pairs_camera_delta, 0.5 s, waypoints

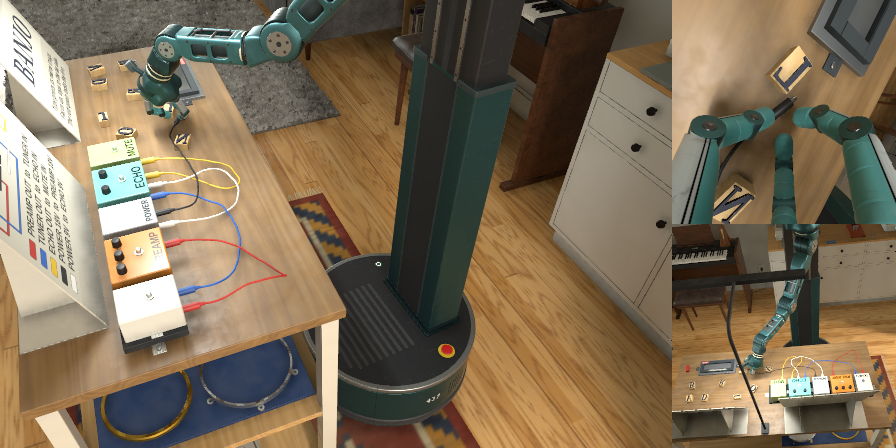R -411 -288 1496, 4 35 94, 91 -40 11, 21, tips 0 -19 152, 16 9 152, -16 9 153. Base. Camera 1668, 1 -74 -68

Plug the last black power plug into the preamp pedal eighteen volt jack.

position x=-1 y=+16 z=+33 rotation rx=+0.0 ry=-0.1 rz=-0.2 grip=+1 thumb thumb_x=+0 thumb_y=+0 thumb_z=+0 index index_x=+0 index_y=+0 index_z=+0 middle middle_x=+0 middle_y=+0 middle_z=+0 | base forward=+0 left=+0 turn_left=+0.0
